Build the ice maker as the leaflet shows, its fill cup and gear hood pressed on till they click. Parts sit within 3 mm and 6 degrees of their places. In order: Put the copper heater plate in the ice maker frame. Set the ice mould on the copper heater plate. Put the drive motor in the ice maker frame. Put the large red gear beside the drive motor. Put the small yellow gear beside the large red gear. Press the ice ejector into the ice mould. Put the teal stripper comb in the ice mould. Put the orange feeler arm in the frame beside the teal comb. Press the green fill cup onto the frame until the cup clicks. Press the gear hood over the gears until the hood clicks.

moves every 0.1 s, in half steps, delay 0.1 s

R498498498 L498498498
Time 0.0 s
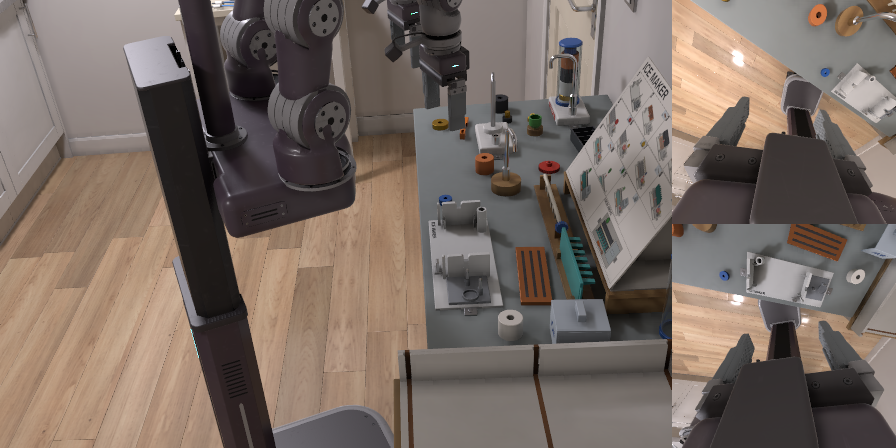C533 R535668582500600500532500405094e496561551 L524672669501600500533500406094e480567644

B501502497
B503506488
B506511476
B509517464
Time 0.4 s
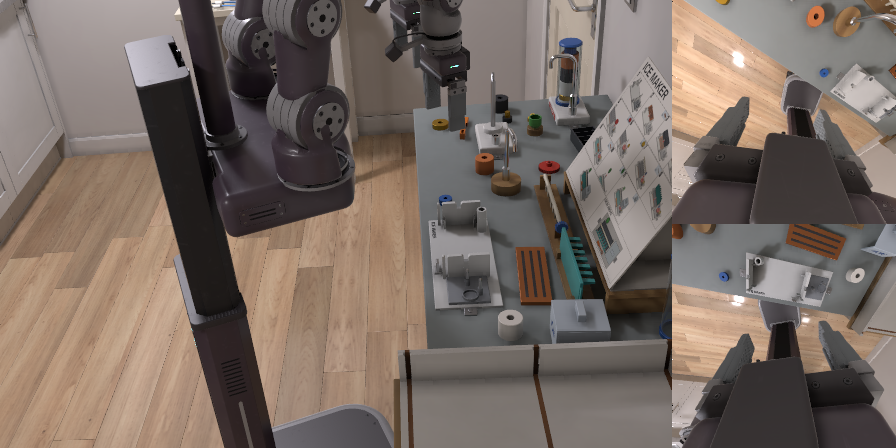C533 R535668581500600500530500405094e496561551 L527672669501600500531500405094e482567645

R501500504 B512522454
B515527444
B517530437
B519532430
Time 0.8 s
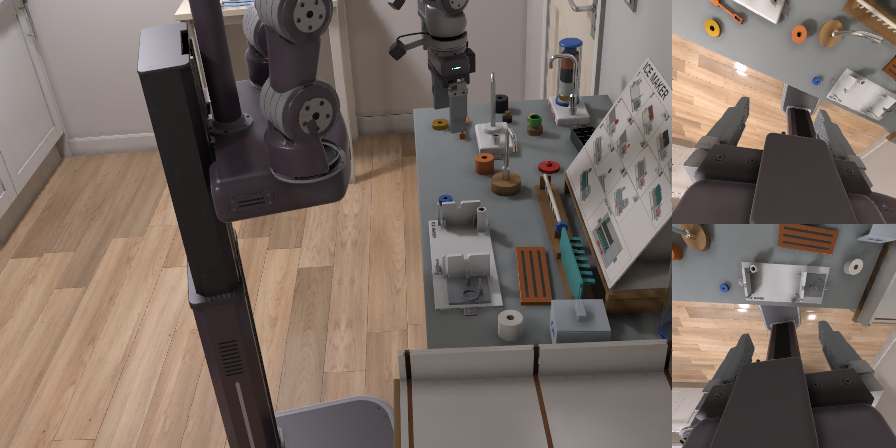C533 R538668579500600500513500401094e494561557 L545672667501600500514500401094e497567651

B521534425
B521535424
B521536422
B520535425
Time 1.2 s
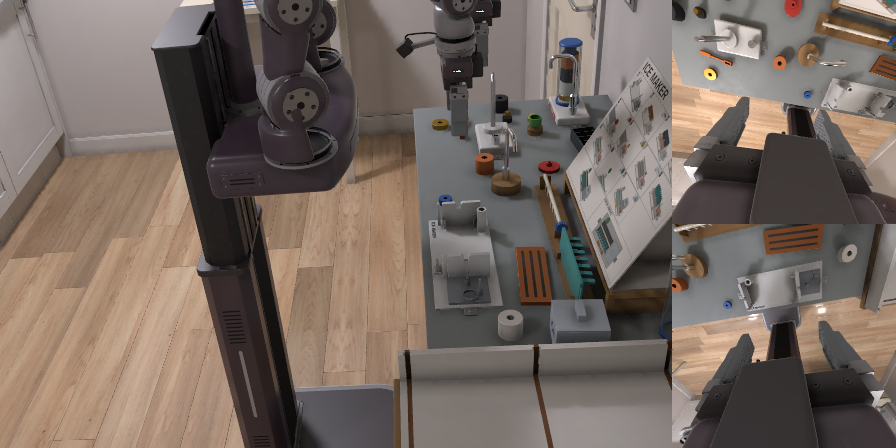C533 R541668576500600500493500400094e493561562 L565672661501600500494500400094e512567655

B520534428
B518531433
B516527441
B513524449
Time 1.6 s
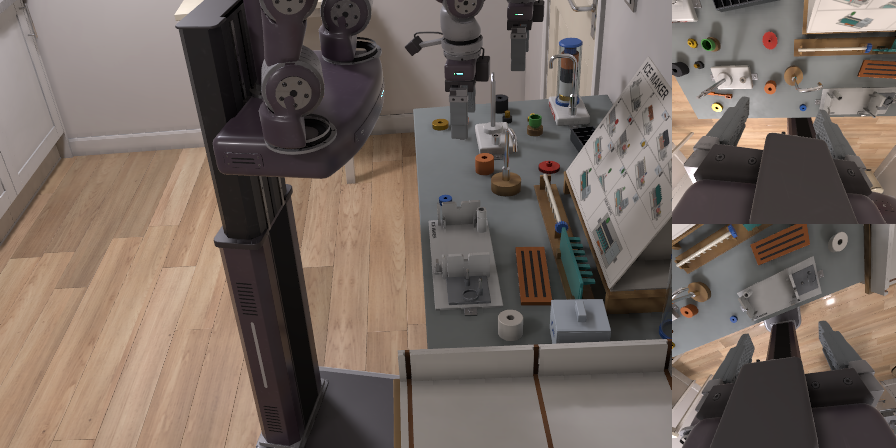C533 R543668573500600500472499404094e493561569 L585672651501600500472500404094e532567655

B511519459
B508514470
B505509482
hold
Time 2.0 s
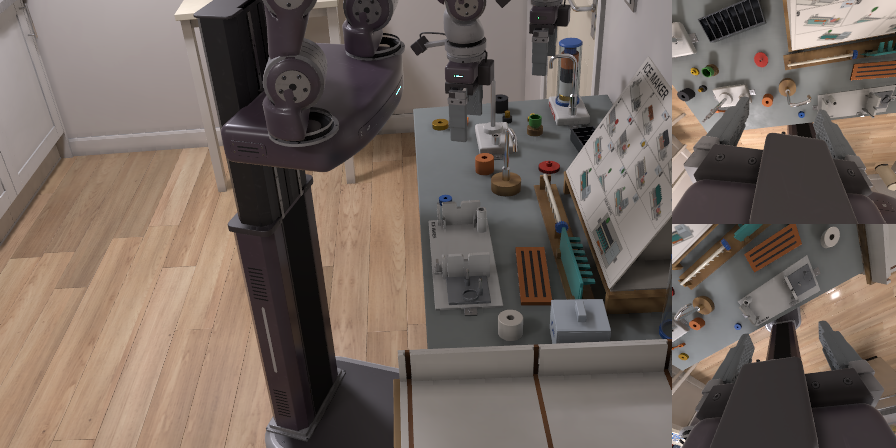C533 R544668570500600500461500408094e494561573 L594672643501600500462500408094e544567653

hold
hold
hold
hold
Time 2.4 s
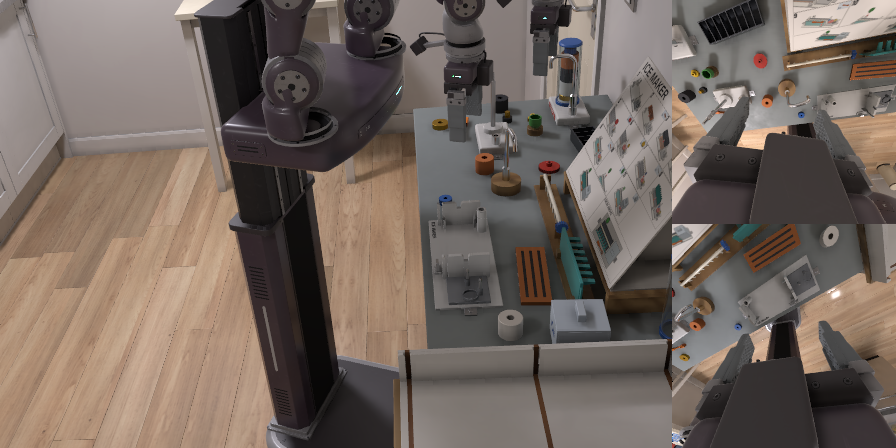C533 R543668570500600500461500408094e494561573 L594672642501600500461500408094e545567653

hold
hold
hold
hold
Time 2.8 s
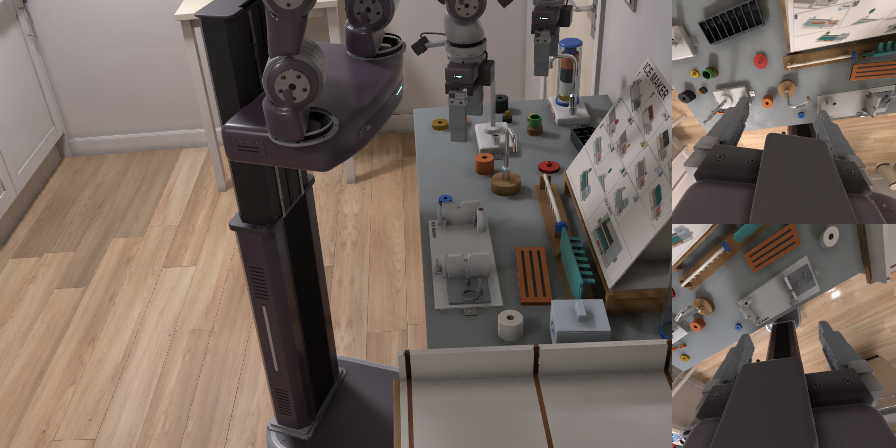C533 R544668570500600500461500408094e494561573 L595672642501600500461500408094e545567653

R502506498500504500477 L503506503500504500484
R507516496500510500500 L510518510500510500500
R517532494500518500500 L525536521500520500500
R525544492500524500500 L535552529500528500500
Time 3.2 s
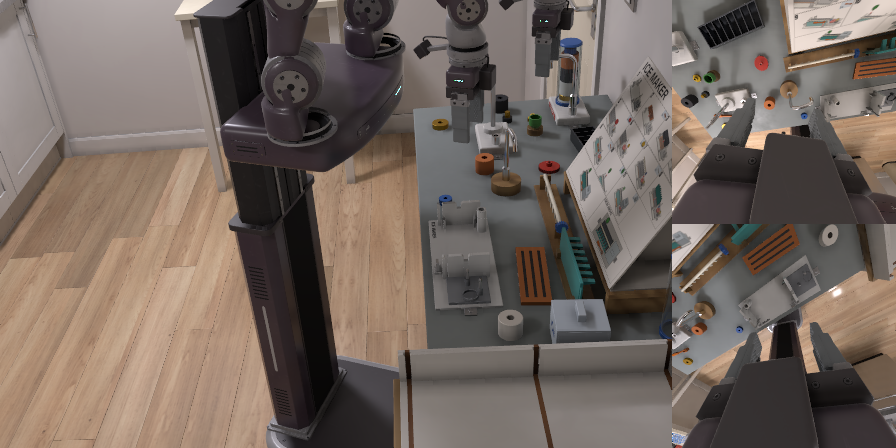C533 R545671569500600500456500410071e496562573 L596675644500600500456500410078e547568653

R531556491500530500500 L542564534500532500500
R535560490500534498500 L545568537500536498500
R534562488500536498500 L546568539500538498500
R532564489500536498500 L546570539500538498500
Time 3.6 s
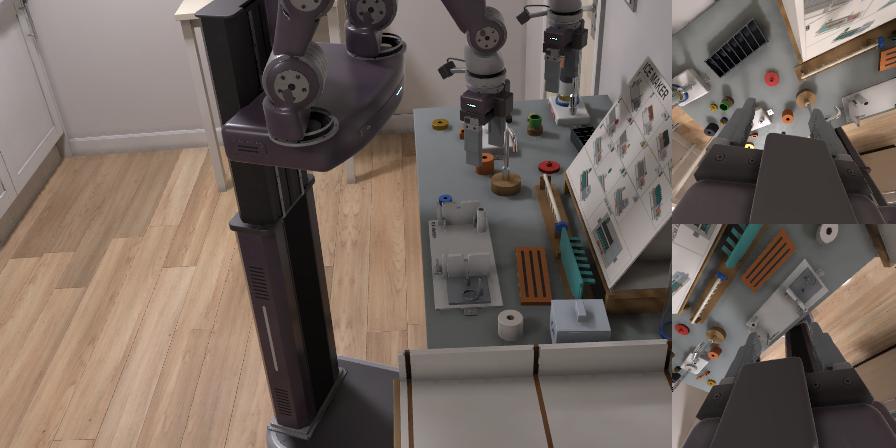C533 R552683567499600500436499423071e509568571 L606689651500600499435499424078e559578656

R532562489500534498500 L546568539502538498500
R534564488500534498500 L546570539502538498500
R534564488500536498500 L547570539500538498500
R532564489500536498500 L547570539500538498500
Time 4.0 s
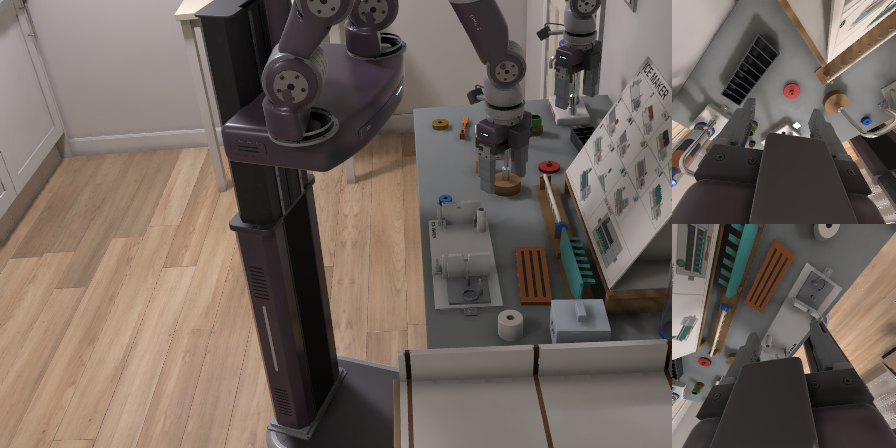C533 R560698565499600500418499442071e522579569 L617705660500600499416499445078e571592660

R530564489500536498500 L547570539502538498500
R528566490500536498500 L546570539502538498500
R526564490500536498500 L543568536502536498500
R523566491502536498500 L540568532502536498500
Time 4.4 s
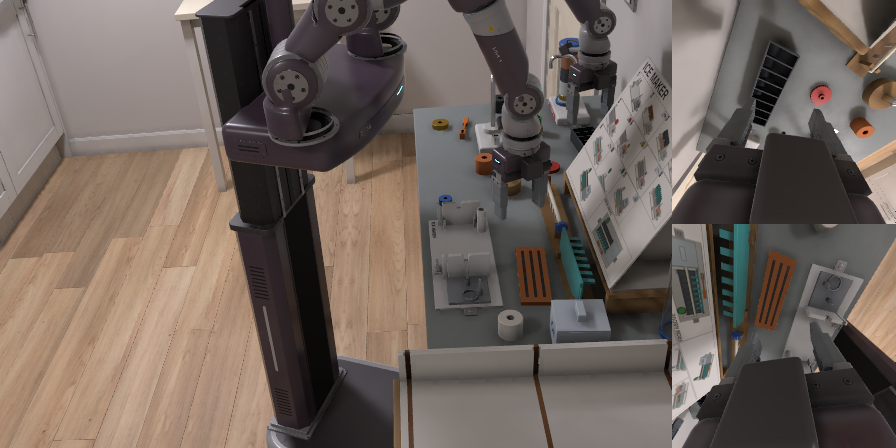C533 R567713563499600500406499466071e532591567 L627720668499600500404499471078e580609665

R523566491502534498500 L530558526500530498500
R521566491500534498500 L518548516500524498500
R515566495500534498500 L510534508502514498500
R511564495500532498500 L502522502502506498500
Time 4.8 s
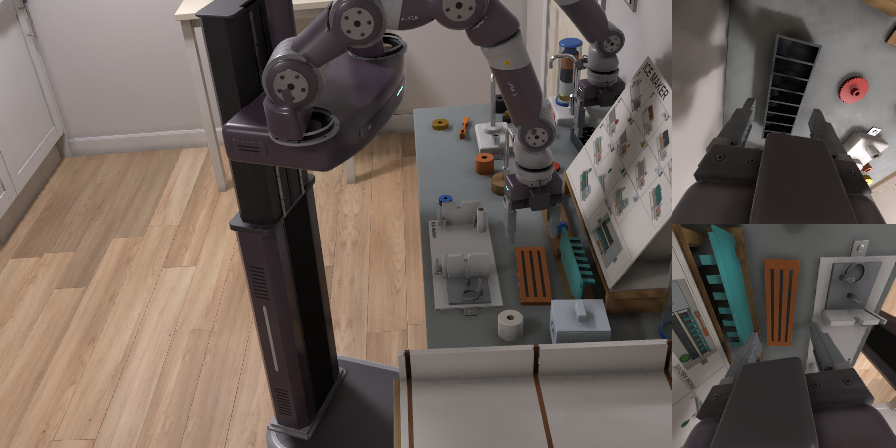C533 R572728561499600500400499492071e540605565 L634733673499600500400499492078e584625669

R507554496500528498500 L498510498
R503542497500522498500
R500530498500512498500
R498518498500504498500
